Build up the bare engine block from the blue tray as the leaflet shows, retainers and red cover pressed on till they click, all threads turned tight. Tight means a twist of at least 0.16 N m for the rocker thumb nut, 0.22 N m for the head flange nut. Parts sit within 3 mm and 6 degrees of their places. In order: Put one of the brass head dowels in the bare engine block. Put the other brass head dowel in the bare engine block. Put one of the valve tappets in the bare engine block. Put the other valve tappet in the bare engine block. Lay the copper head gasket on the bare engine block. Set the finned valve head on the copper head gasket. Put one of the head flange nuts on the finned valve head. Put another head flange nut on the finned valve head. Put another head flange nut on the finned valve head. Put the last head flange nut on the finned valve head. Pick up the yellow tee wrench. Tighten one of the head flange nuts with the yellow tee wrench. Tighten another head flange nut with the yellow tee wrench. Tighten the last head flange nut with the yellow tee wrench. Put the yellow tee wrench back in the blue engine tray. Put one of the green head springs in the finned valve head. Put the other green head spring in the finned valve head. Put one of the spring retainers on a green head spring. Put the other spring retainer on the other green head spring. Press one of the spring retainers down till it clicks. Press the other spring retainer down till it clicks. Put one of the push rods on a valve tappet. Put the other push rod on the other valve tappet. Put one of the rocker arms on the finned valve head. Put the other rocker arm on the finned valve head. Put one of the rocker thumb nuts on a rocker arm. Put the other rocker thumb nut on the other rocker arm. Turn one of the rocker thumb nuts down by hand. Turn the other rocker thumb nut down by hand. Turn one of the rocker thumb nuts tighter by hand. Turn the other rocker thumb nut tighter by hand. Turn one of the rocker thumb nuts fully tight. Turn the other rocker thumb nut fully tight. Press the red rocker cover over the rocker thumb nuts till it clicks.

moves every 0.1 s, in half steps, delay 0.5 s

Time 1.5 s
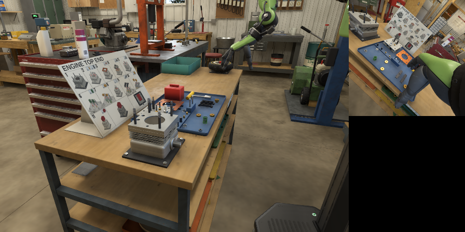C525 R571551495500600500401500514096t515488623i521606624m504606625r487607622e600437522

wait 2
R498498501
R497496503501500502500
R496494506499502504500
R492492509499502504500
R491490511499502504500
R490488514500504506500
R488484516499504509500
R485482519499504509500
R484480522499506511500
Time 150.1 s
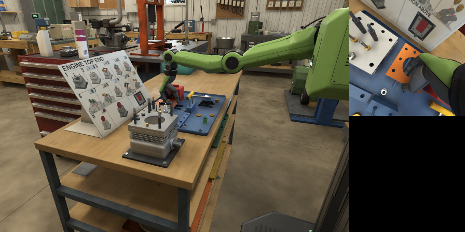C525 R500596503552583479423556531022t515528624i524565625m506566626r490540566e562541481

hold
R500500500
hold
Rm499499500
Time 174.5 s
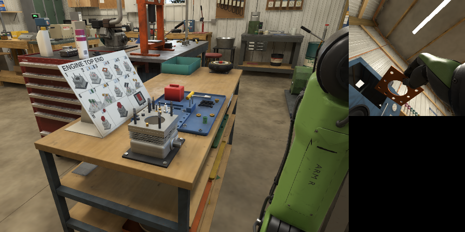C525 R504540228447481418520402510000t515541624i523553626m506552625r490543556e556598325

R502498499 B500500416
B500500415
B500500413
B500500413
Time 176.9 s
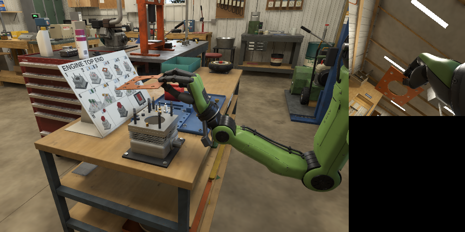C525 R494540397406481530515403483000t515541624i523553626m506552625r490543556e602598373

hold
B500500500
hold
hold
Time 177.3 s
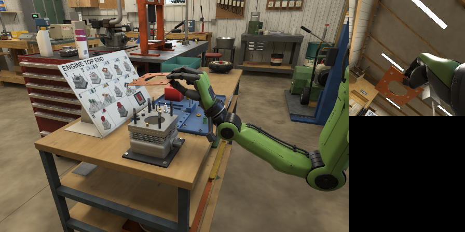C525 R499540404408481535514403482000t515541624i523553626m506552625r490543556e605598373

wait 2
R496518501499498503500
R492538502497498505500
R489552504
R488554502497500503500
R492548501496500501500
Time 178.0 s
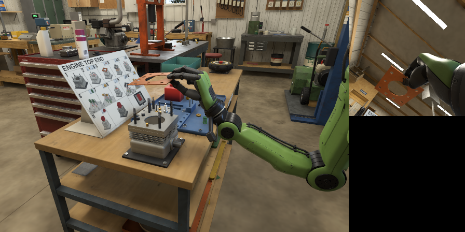C525 R499540404408481535514403482000t515541624i523553626m506552625r490543556e605598373

R496540499
R498534501
R498530501
R500518500
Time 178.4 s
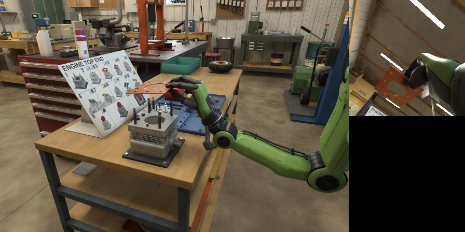C525 R497550404409479535516403484000t515541624i523553626m506552625r490543556e605599372

hold
hold
hold
hold
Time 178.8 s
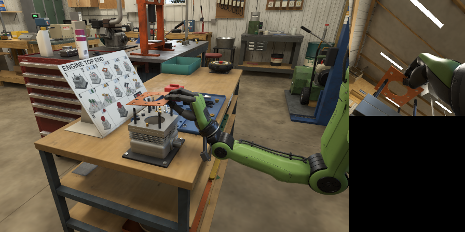C525 R497558405409479535516402485000t515541624i523553626m506552625r490543556e605599370

hold
hold
R500504500499498503500
R498508501
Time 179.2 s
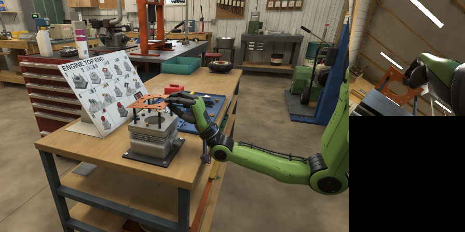C525 R497558405409479535516402485000t515541624i523553626m506552625r490543556e605599370

R498510501
R500508500
R502508499
R500508500
R500504500
hold
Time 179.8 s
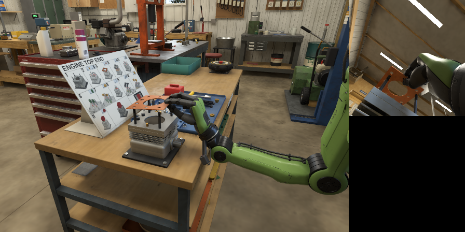C525 R497560405409479535517403486000t515541624i523553626m506552625r490543556e605599370

hold
hold
R500500500
hold
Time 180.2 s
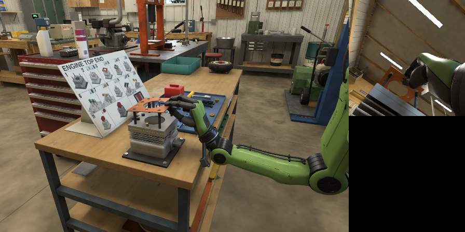C525 R497561405409479535517402486000t515541624i523553626m506552625r490543556e605599370

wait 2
R500504500
R502508499t500522491m499485491
R502510499
R500508500
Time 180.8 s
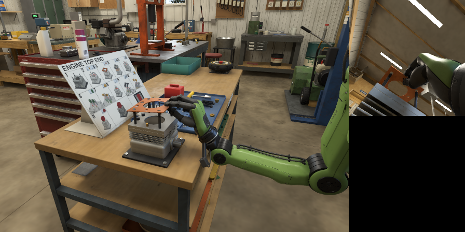C525 R497561405409479535517402486000t515541624i523553626m506552625r490543556e605599370

R500508500
R500508500
R500508500
hold
hold
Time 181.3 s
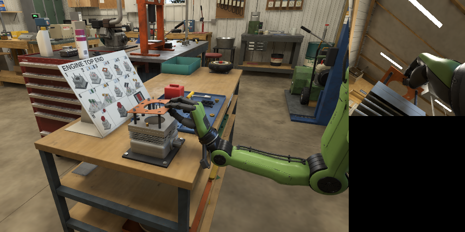C525 R497563405409479535517402486000t514541624i523553626m506551625r490543556e605599370

hold
hold
R500502500497498499500
R500506500
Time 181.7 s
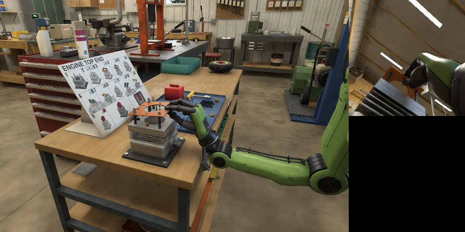C525 R497565405409479535517402486000t514541624i523553626m506551625r490543556e605599370

R502508499499500498500
R502510499499502496500
R499510498499500496500
R499508498499500496500
R500504500
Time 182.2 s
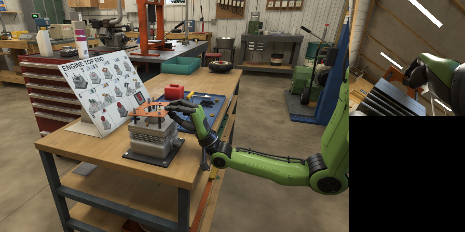C525 R497565405408480534517402487000t514541624i523553626m506551625r490543556e605599370

hold
hold
Rt500512496i499493497m500493496
Rt501500500i500499500m500499500
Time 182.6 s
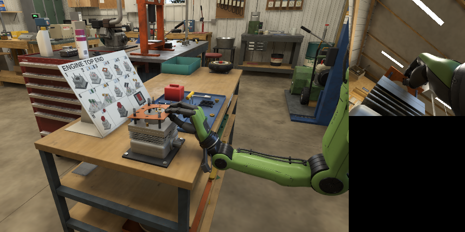C525 R497567405408482535515402488000t514541624i523553626m506551625r490543556e606599370

Rt500499500i500502500m500501500
Rt500498500i500503500m499502500
Rt500497499i500504499m500504499
Rt500493500i500508500m500508500r500499502
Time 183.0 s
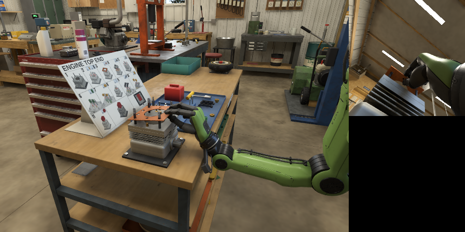C525 R497568405408483535513402488000t514540624i523553626m506552625r490543556e606599370

Rt500492499m501508500r500498506
Rt500493499r500497507
Ri501501500r500498506
Rr500500504
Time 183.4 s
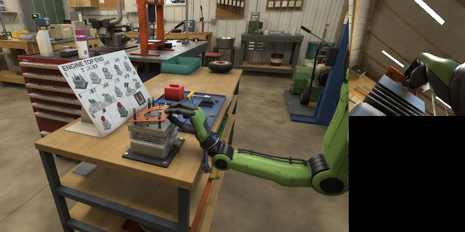C525 R497568405408483535514402488002t515537625i523555626m505554626r490543556e606599370

R500506500t500495501
R504506499r500500502
R508506498499500498500t500494502
R508504498499500496500
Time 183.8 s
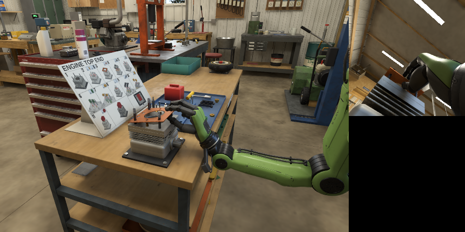C525 R497567404408483535514402488015t515532623i523562626m506562625r490540563e606599370

R508502498
R508502498499500498500
R510502497499500496500t501500501
R513500494498498494500
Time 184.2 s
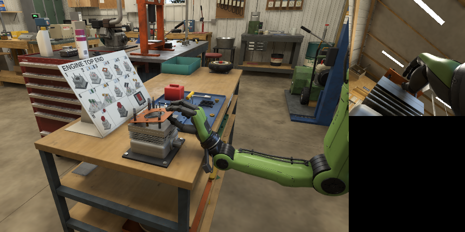C525 R498568404408483535514402488017t515530623i524562626m506562625r490540566e607599370

R518498492498498492500t500502500
R522496491496498489500t500503499
R525492492498498486500t500504499
R523490493498498486500t500503499
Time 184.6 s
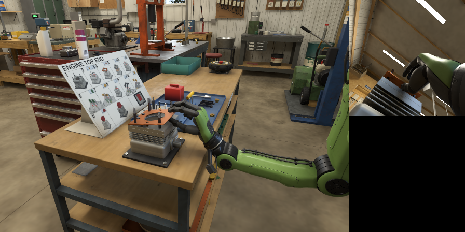C525 R500568404407486535511401489021t515527625i524562626m506562625r490540566e610599369

R521490493496498487500
R518490492496498489500e532494500
R513492494499498492500e522506503
R506498498
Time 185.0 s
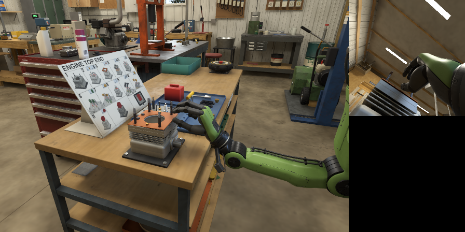C525 R503568402406493534504400491018t515529625i524562626m506562625r490540566e615599368

R502498499499500498500
hold
hold
hold
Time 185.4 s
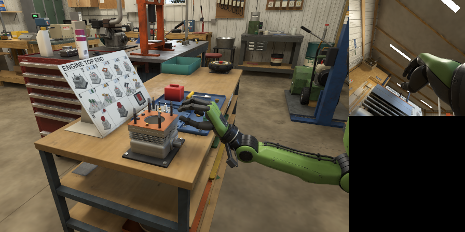C525 R508566400405503532494400493016t515531624i524562626m506562625r490540566e624598368

R498500501
hold
hold
Rt499498501i500504500m500501500
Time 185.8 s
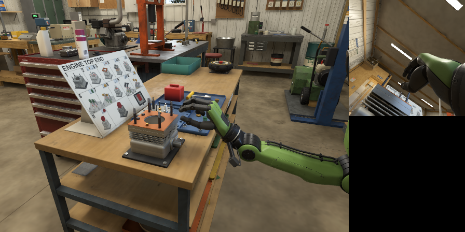C525 R508566400405504532493400493016t515531624i524562626m506562625r490540566e624598368

Rt499483503i501522501m500512502r500500505
Rt499460499i500540497m500535499r498509529
Rt500446487i499552487m499553490r496547547
Rt500452480i496542483m498551482r494576535
Rt500471483i497527485r498577506
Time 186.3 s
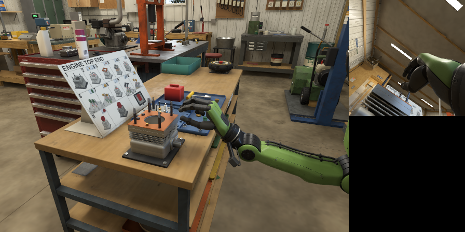C525 R508566400405504532493400493017t515530624i524563626m506563625r490540566e624598368

Rm499515491r502545490
Rt502494494r503519491
hold
R500486500500496500500t500505504i500493505m499494504r500497504
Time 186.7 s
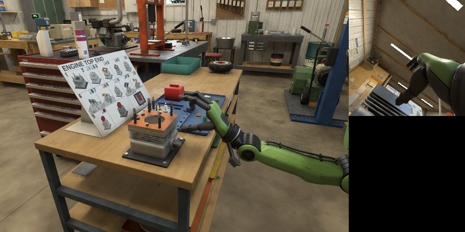C525 R508566400405504532493400493096t515476616i523618615m505616618r486584615e624598368

R501464502500492500500i500493505r500495504
R498442507501484502500i500494505m500495505r500494505
R495428512501474502500t500503503i500497503m500496504r500496503
R488422521499468498500m500497502
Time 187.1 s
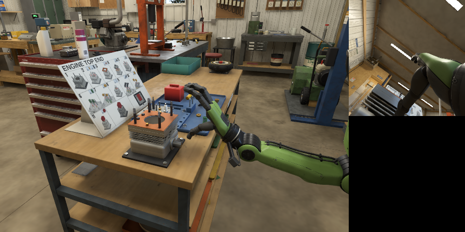C525 R508566400405504532493400493096t515464607i521630608m505630609r488630605e624598368

R482422529498468492500t500503502m500498501
R472440545495478485500i500497502m500498501
R461470563495494478500t501500500i500499500m501500500
R456498579495510477500t500501501i500498501m500499501
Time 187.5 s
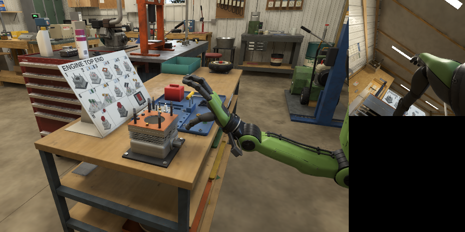C525 R508557401403503524495400492096t515469611i521623613m504624614r488624610e624597374

R455516590494520475500i500502499m500501500
R459522595492524475500
R464522598493526477500t500500499i500501499
R471518600493528477500
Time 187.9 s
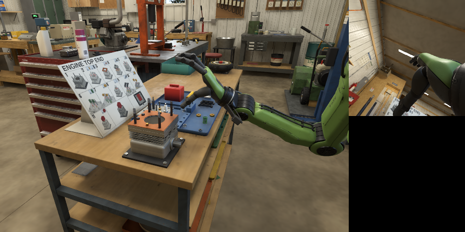C525 R503544408401512504488401493096t515472613i521620615m504621616r488623611e621590402

R478516603491530478500t500499499
R485512605489530478500
R492510606489532480500
R498506606490532482500
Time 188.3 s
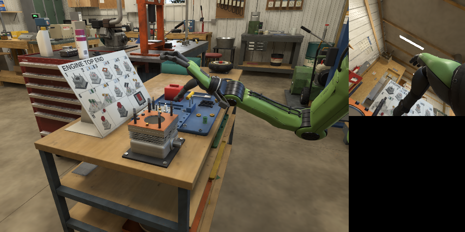C525 R494547428406530516470405501096t515473614i521621615m504622616r488623611e616583414

R504502606488532483500
R513498605487534485500
R520494603487534485500
R528490600486534488500
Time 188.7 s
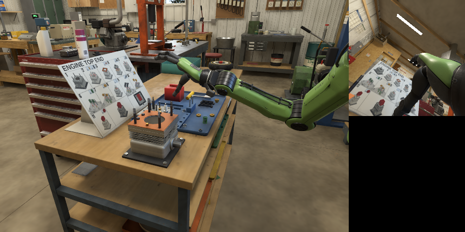C525 R491551451417546532457411516096t514473614i521621614m504622616r488623611e610578421

R534488598486534490500
R541488594486534490500
R545486588484534490500
R551482582485536492500
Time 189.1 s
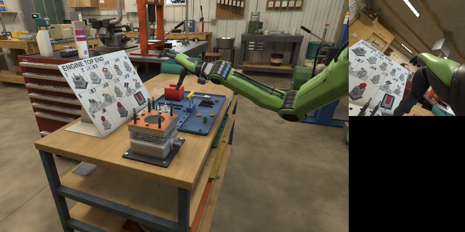C525 R494552474433558545453419535096t514473614i521621614m504622616r488623611e605572427

R557482579486534494500
R561482573484534495500
R564482568484534495500
R568482562484534497500
